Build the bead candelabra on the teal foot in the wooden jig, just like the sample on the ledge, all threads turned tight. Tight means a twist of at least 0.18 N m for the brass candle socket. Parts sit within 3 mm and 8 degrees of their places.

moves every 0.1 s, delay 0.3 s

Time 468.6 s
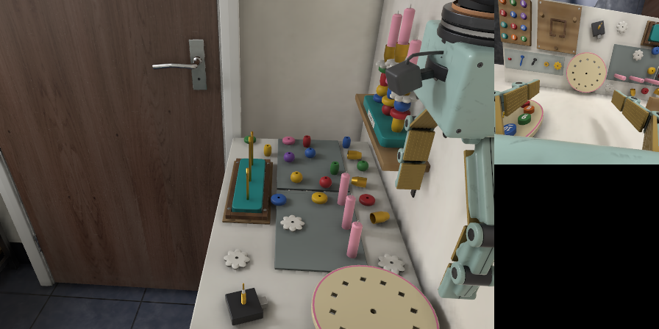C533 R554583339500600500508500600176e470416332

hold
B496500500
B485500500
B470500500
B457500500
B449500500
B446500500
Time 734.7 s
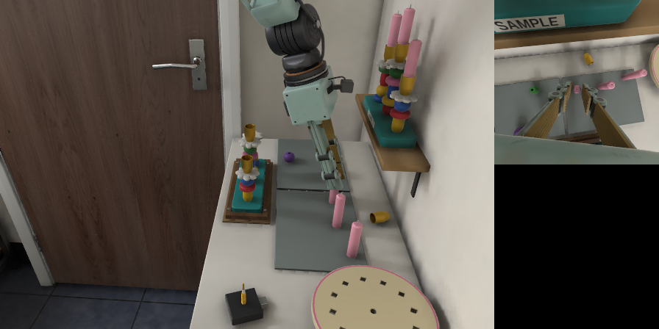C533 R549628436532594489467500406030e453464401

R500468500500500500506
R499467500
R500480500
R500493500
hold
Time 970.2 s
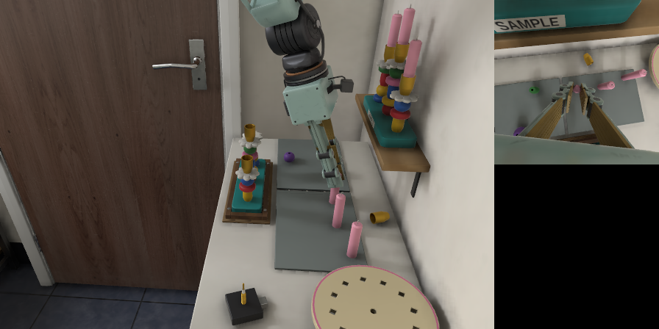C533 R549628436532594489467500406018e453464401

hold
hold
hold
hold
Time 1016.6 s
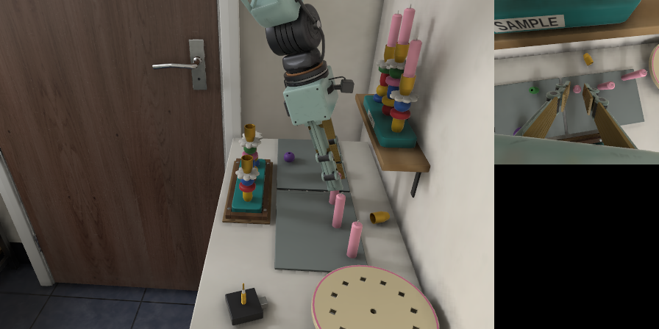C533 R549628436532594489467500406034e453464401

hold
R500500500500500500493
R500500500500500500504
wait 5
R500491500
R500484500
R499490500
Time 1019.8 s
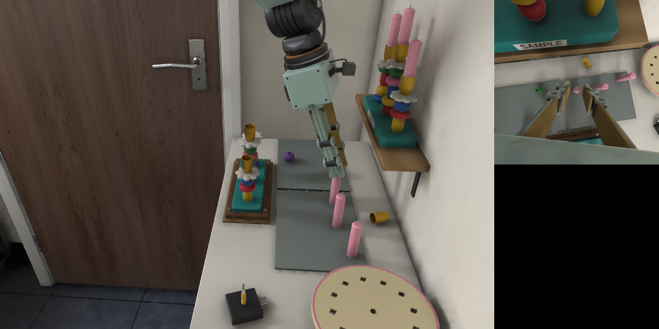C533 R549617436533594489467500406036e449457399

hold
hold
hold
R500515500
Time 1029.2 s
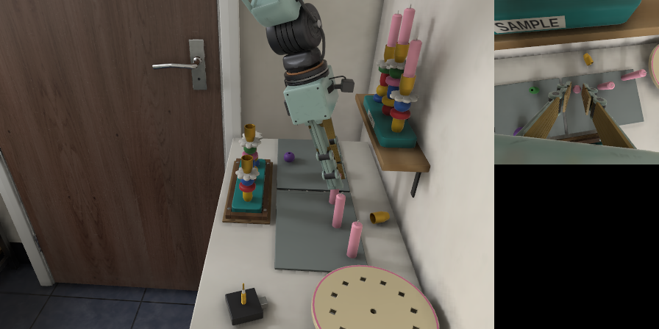C533 R550626436532594488467500406030e452462401

R500494500
R500497500500500500500
hold
hold
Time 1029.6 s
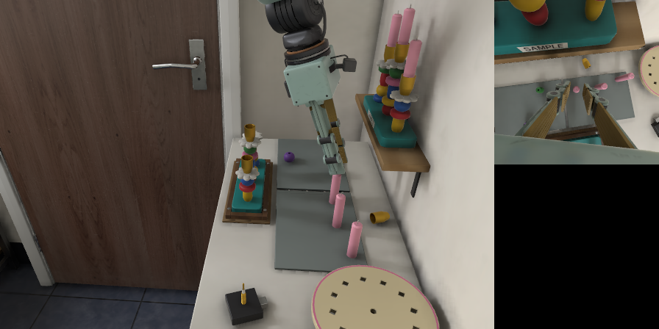C533 R549616436532594489467500406036e449457399

hold
hold
R500515500
R500529500
R501533500
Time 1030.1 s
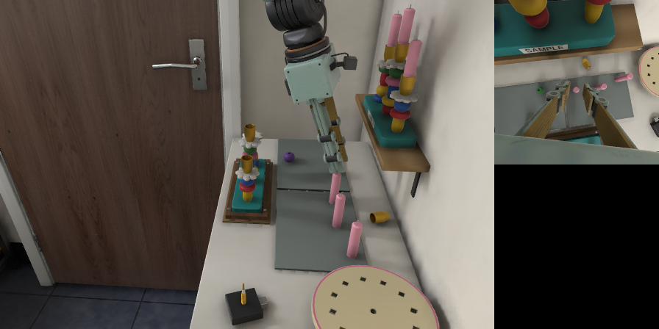C533 R549616436532594489467500406036e449456399

R500522499
R500510500
hold
hold
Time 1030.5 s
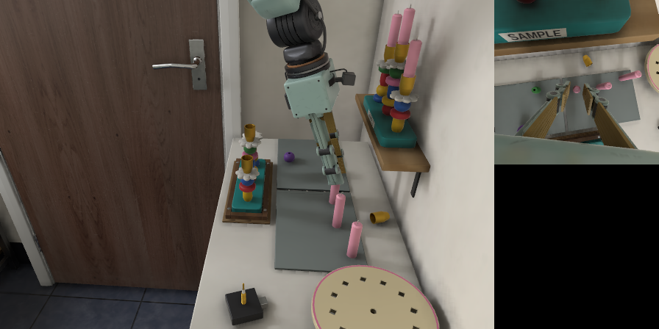C533 R550627436532594488467500406036e452463401

R500499500500500500478
R500500500
hold
hold
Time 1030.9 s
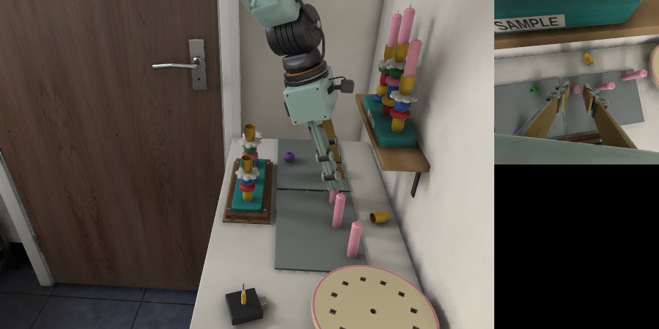C533 R549628436532594489467500406036e453464401

hold
hold
hold
R500500500500500500493
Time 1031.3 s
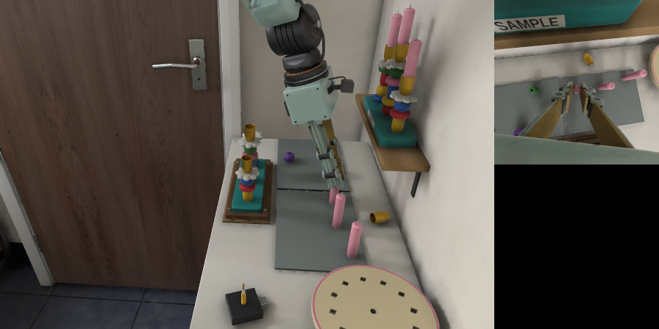C533 R549628436532594489467500406019e453464401

R500500500500500500504
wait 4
R500491500
R500484500
R499490500
R500504500
R501511500
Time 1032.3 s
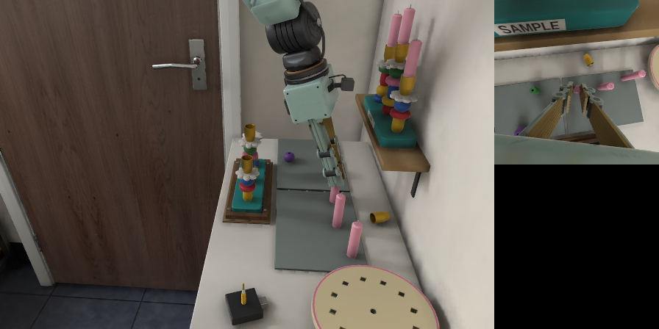C533 R549624436532594489467500406018e452462401

R500510500
R500506500
R500503500
hold
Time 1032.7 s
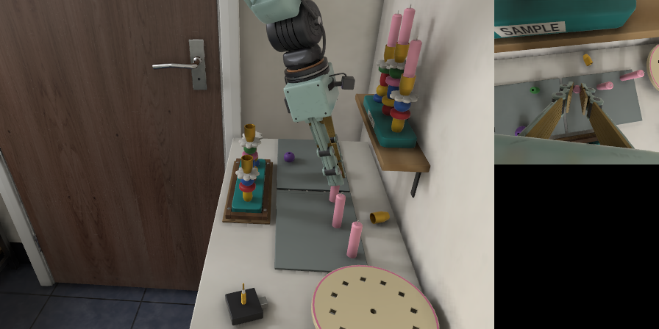C533 R549627436532594488467500406018e452463401

hold
R500500500500500500511
hold
hold
hold
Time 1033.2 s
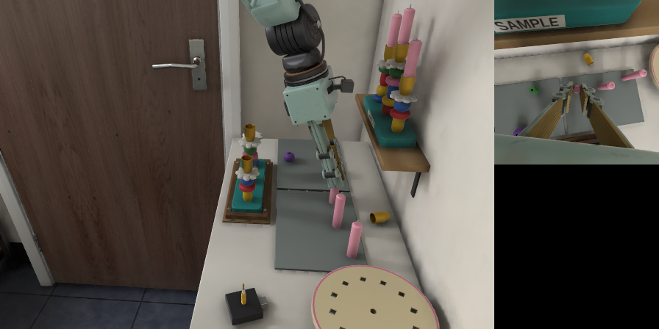C533 R549628436532594489467500406018e453464401

hold
hold
R500483500
R500468500500500500506
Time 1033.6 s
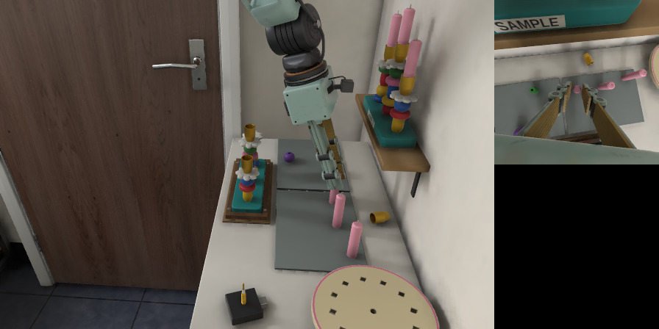C533 R549628436532594489467500406030e453464401

R499467500
R500481500
R500493500
hold
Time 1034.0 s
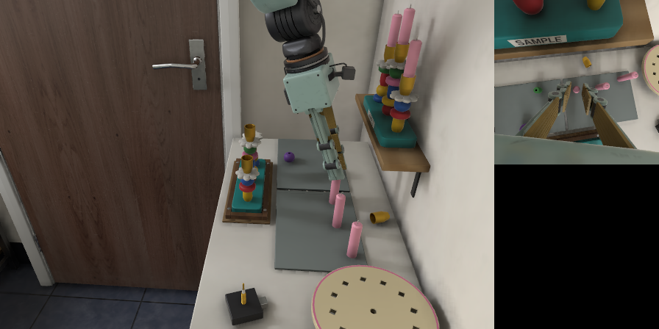C533 R549617436533594489467500406036e449457399

hold
hold
hold
hold
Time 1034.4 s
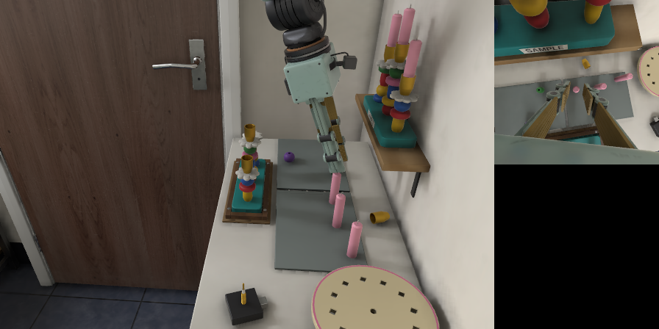C533 R549616436532594489467500406036e449456399

R501515500
R501530500
R501533500
R499522499
R499509500
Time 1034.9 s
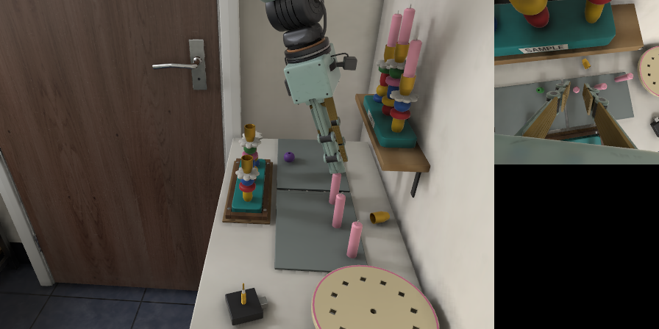C533 R550622436532594489467500406036e451460400

R500505500
hold
R500500500500500500478
hold
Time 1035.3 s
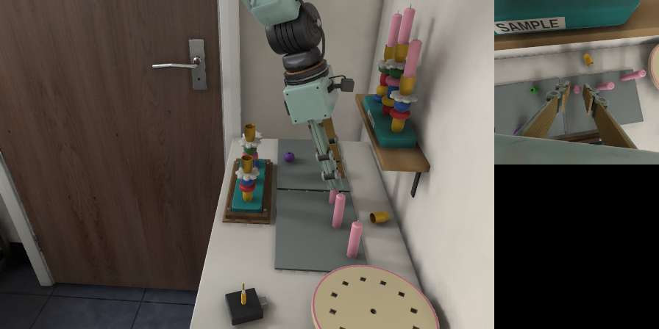C533 R549628436532594488467500406036e453464401

hold
hold
hold
hold
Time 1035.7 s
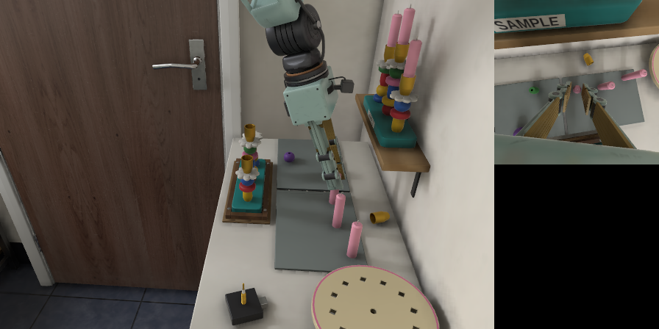C533 R549628436532594488467500406019e453464401

R500500500500500500493
R500500500500500500504
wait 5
R500491500
R500484500
R499489499
R500504500
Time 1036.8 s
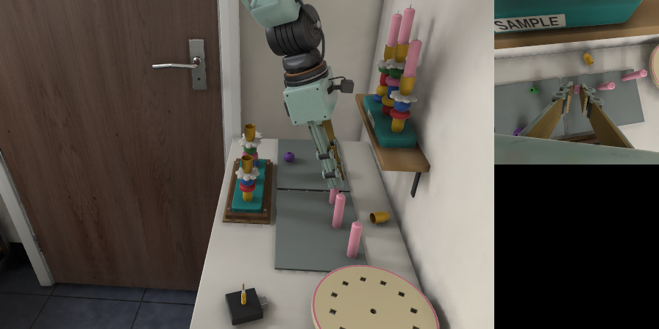C533 R550627436533594489467500406018e452463401

R501512500
R501510500
R500506500
hold
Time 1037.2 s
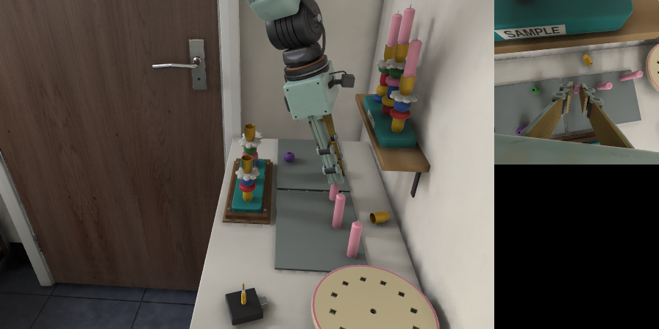C533 R549626436532594488467500406018e452463401

hold
hold
R500500500500500500511
hold
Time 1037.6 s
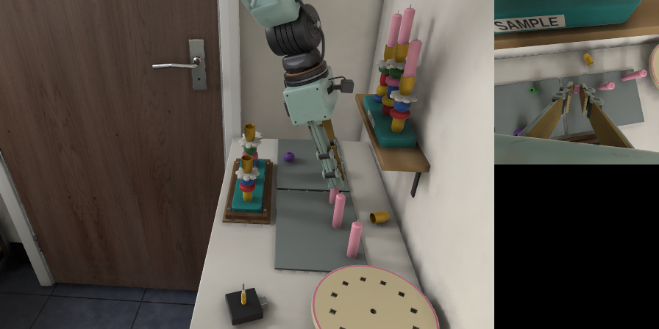C533 R549628436532594489467500406018e453464401

hold
hold
hold
hold
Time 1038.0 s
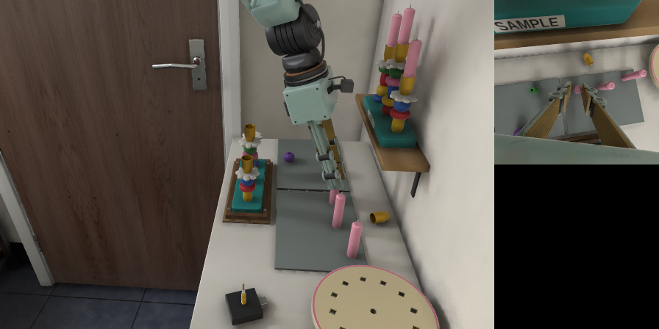C533 R549628436532594489467500406030e453464401

hold
hold
hold
hold
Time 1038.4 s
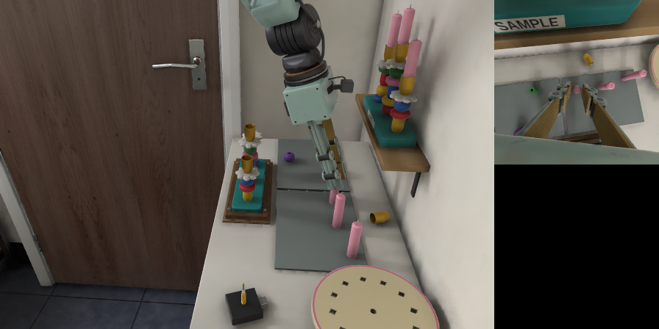C533 R549628436532594489467500406030e453464401

hold
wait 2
R500483500
R500467500500500500506
R499466500
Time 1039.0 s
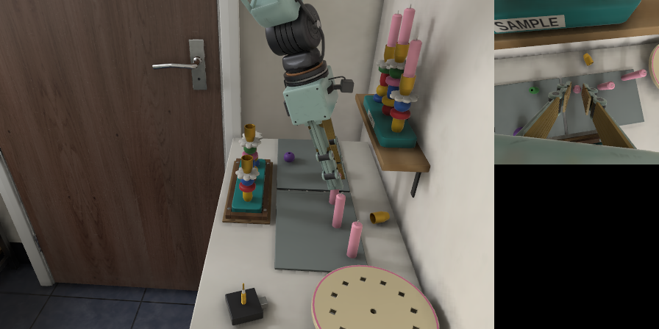C533 R549628436532594488467500406030e453464401

R500480500
R500494500
R500497500
hold
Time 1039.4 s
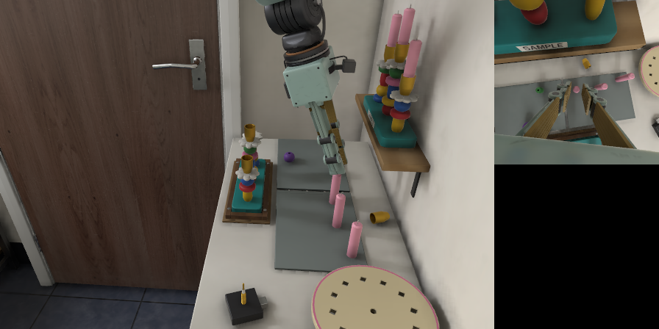C533 R549616436533594489467500406036e449456399

hold
hold
hold
R500515500
R500530500
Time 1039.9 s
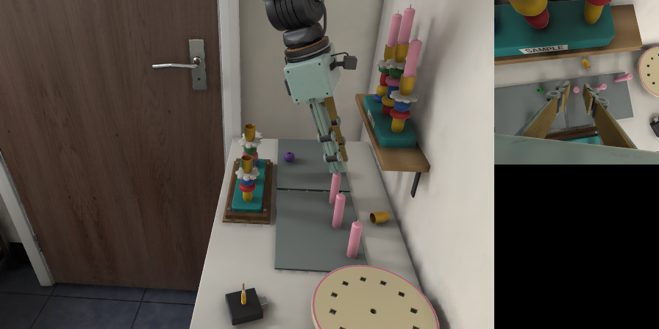C533 R549616436532594489467500406036e449456399

R501533500
R500523499
R500510500
hold
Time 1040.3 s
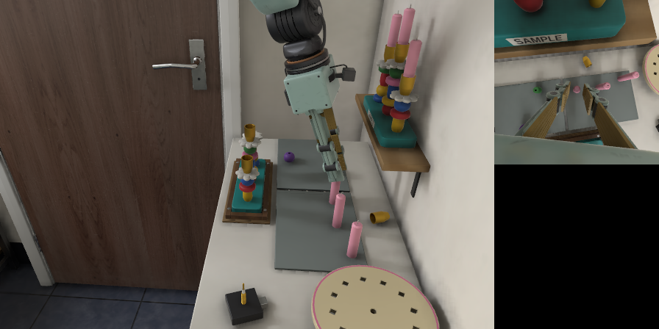C533 R549625436532594488467499406036e452462401

hold
R500499500500500500478
hold
hold
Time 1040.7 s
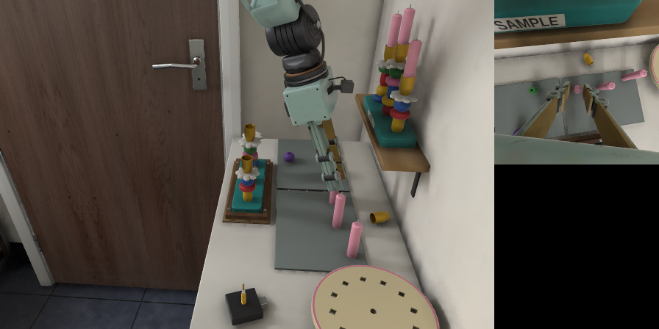C533 R549628436533594488467500406036e453464401

hold
hold
hold
R500500500500500500493
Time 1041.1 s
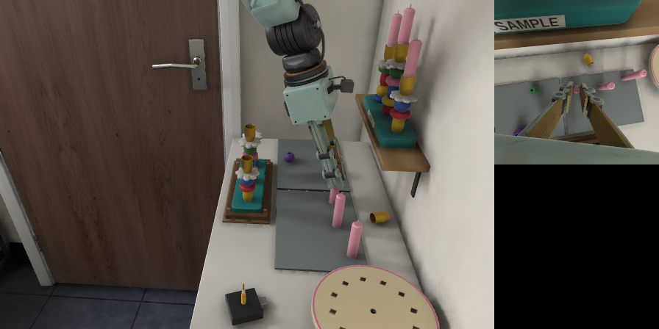C533 R549628436532594488467500406018e453464401

R500500500500500500504
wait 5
R500491500
R500484500
R499490500
R500504500
R501511500
R500510500
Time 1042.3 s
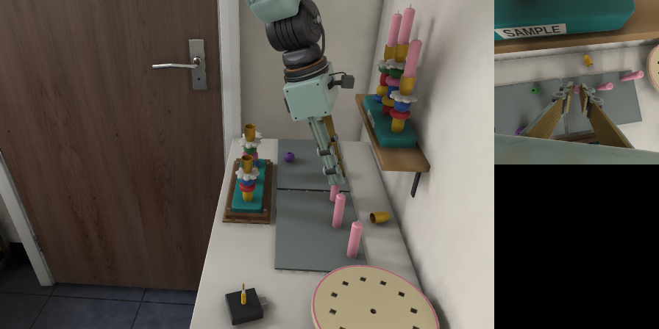C533 R549624436533594489467500406018e451461401

hold
R500503500
hold
hold
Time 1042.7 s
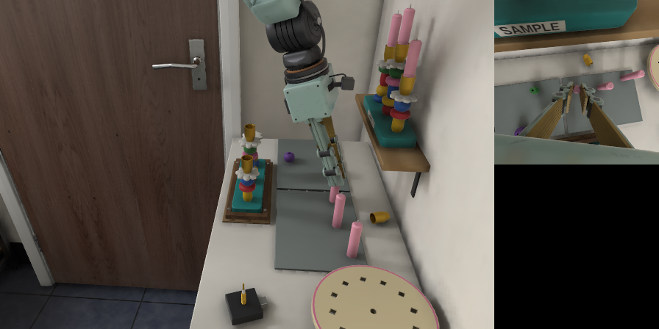C533 R549628436532594488467500406018e453464401

R500500500500500500511
hold
hold
hold
hold
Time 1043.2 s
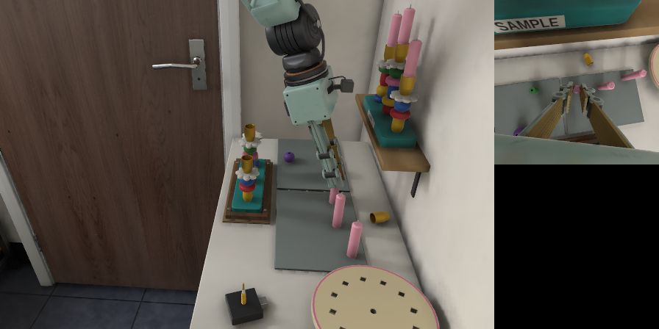C533 R549628436532594488467500406018e453464401

hold
hold
hold
hold
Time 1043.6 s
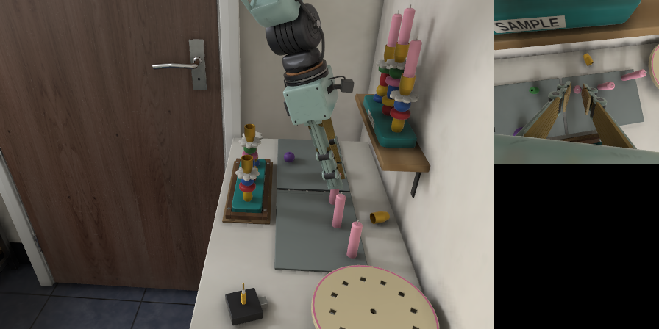C533 R549628436533594488467500406030e453464401

hold
hold
hold
hold
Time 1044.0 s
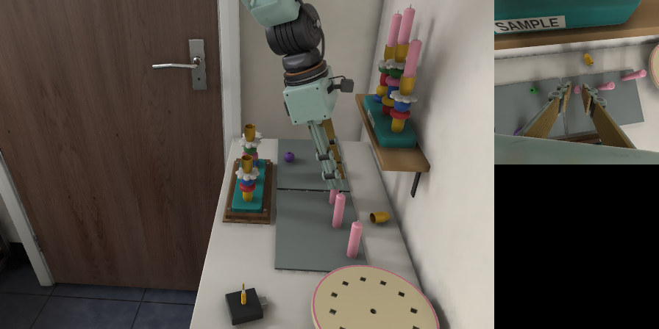C533 R549628436533594488467500406030e453464401

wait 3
R500483500
R500468500500500500506
R499467500
R500481500500500501500
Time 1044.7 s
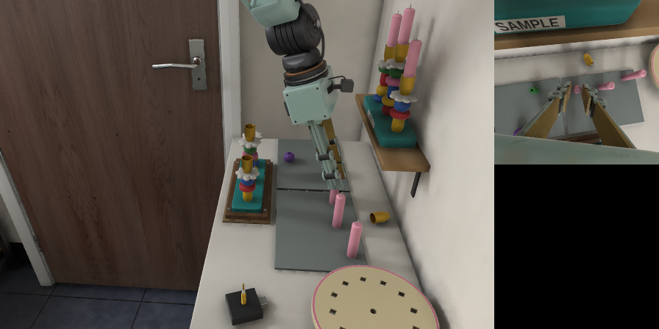C533 R550626436533594488467500406030e452462401

R500493500
hold
hold
hold
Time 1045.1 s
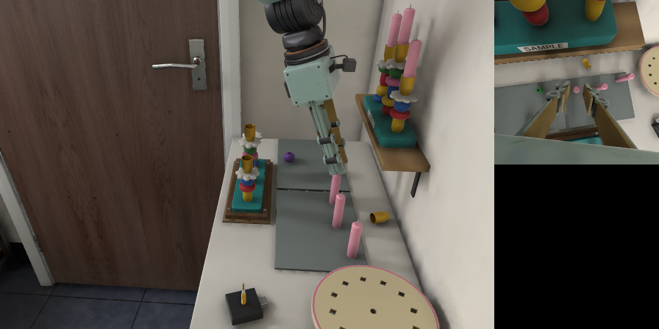C533 R549616436532594489467500406036e449456399

hold
hold
R500515500
R500530499
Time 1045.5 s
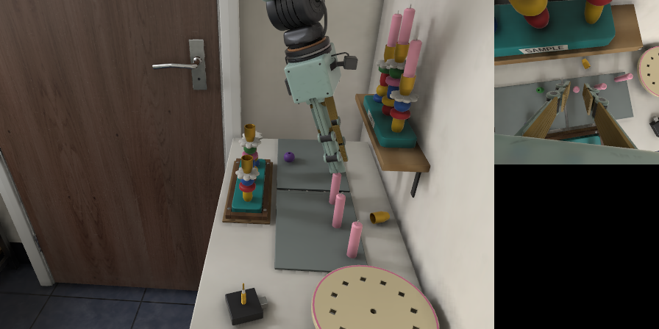C533 R549616436532594489467500406036e449456399

R501533500
R500523499
R500510500
hold
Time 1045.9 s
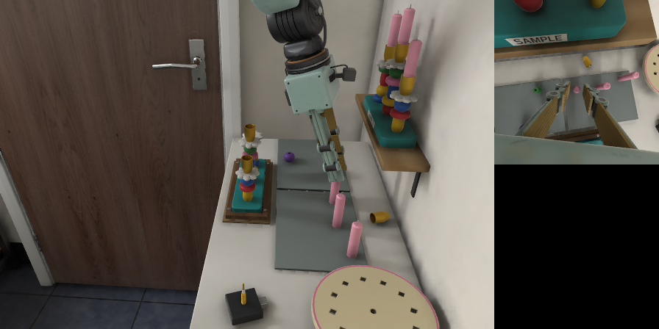C533 R549625436532594488467499406036e452462401

hold
R499499500501500500478
hold
R500500500500500500500
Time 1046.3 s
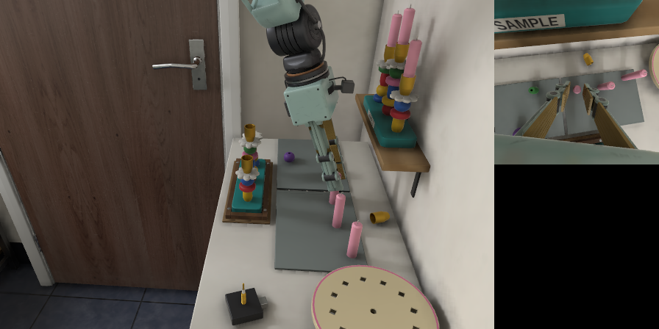C533 R549628436532594489467500406036e453464401

hold
hold
hold
hold
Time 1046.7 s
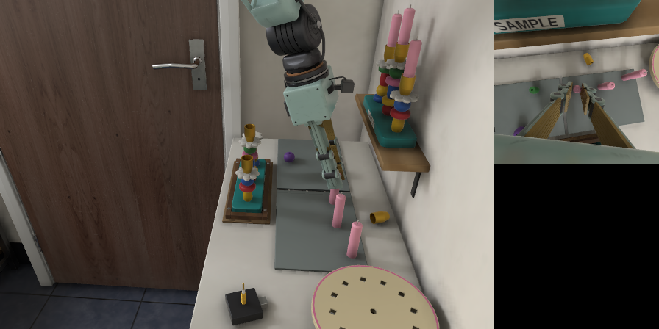C533 R549628436532594489467500406019e453464401

R500500500500500500493
R500500500500500500504
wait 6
R500491500
R500484500
R499490500
R500504500
R501512500
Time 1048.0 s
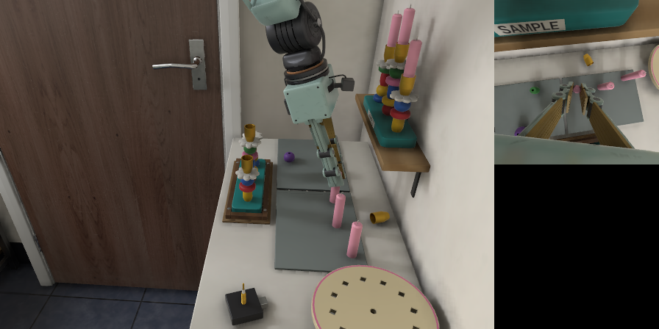C533 R549624436532594489467500406019e452461400

R500510500
R500506500
hold
hold
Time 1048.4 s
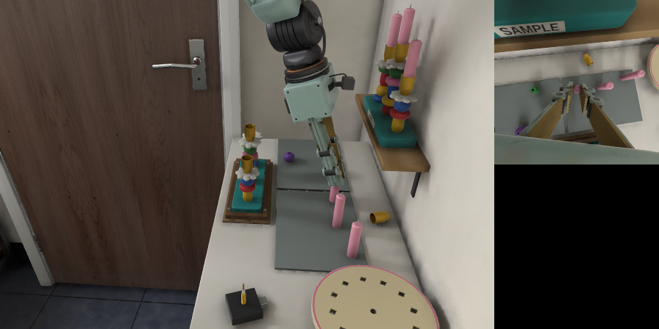C533 R549627436532594489467500406019e453463401

R500500500500500500511
hold
hold
hold
hold
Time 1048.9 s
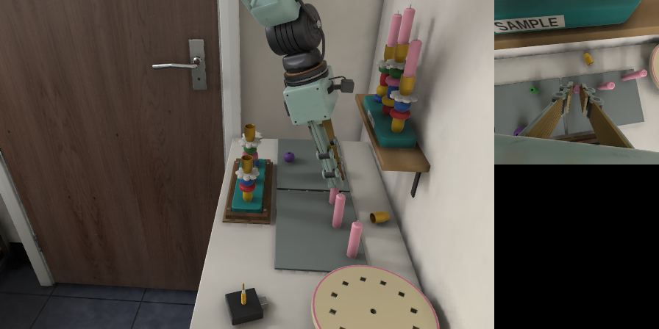C533 R549628436532594489467500406019e453464401

hold
hold
R500483500
R500468500500500500506
R499467500
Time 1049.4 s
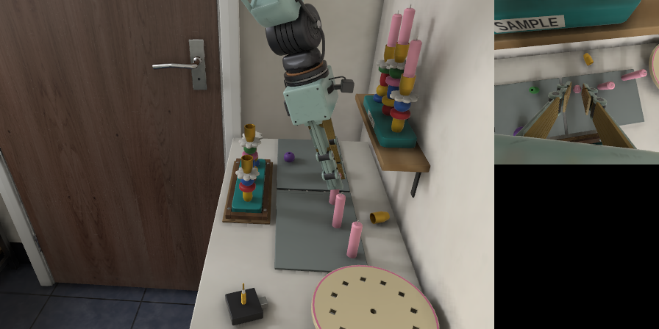C533 R549628436532594489467500406030e453464401

R500481500
R500493500
hold
hold
